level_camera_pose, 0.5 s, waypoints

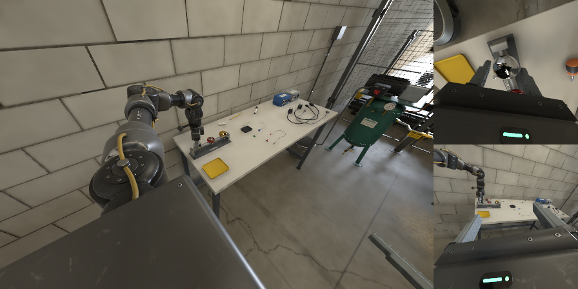R 321 254 92, -30 7 95, 87 -40 30, 110. L -118 576 668, 0 100 0, -9 0 100, 62. Camera 660, 0 66 75, 100 0 0
R580564273470507595587460530110 L471644417500600500491500600062

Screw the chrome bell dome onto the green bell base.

L471644417500600500415500553062
